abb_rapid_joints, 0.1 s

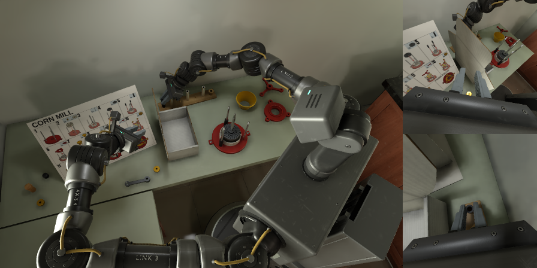R joints 80 19 -106 52 -32 16 -104, 743 -140 60, 35 50 -79, 82 -58 0, 17. L joints 100 44 -101 100 -35 23 -101, 583 126 288, 14 -76 -64, -98 -17 0, 23. Torso joints 757. Base. Camera 115 379 1128, 30 -40 -87, -78 -63 2
T_ROB_R: MoveAbsJ [79.7,19.5,-106.3,51.8,-31.7,15.7,-103.6], vmax, fine, tool0;
T_ROB_R: g_MoveTo 17.0;
T_ROB_L: MoveAbsJ [100.3,44.1,-101.2,100.2,-35.3,22.6,-100.9], vmax, fine, tool0;
T_ROB_L: g_MoveTo 22.8;
Set_torso [757.1];
Set_base [0.0,0.0,0.0];

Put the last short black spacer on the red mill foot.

T_ROB_R: MoveAbsJ [80.1,19.7,-106.2,52.3,-32.0,15.6,-103.4], vmax, fine, tool0;
T_ROB_R: g_MoveTo 7.8;
Set_base [0.1,0.0,0.0];
